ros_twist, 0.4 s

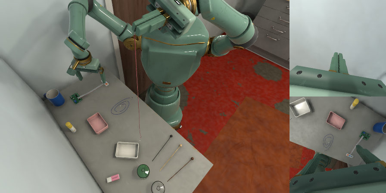R 423 -383 303, 0 0 -100, 0 -100 0, 110. L 584 -107 694, 77 -63 1, -60 -73 31, 2. Camera 886 -51 876, -57 -8 -82, -15 99 0

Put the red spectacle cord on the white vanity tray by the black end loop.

right_twist: {linear: {x: 0.000, y: 0.000, z: 0.000}, angular: {x: 0.00, y: 0.00, z: 0.00}}
right_gripper: {position: 0.110}
left_twist: {linear: {x: 0.090, y: -0.086, z: 0.013}, angular: {x: -0.18, y: -0.48, z: 0.02}}
left_gripper: {position: 0.000}
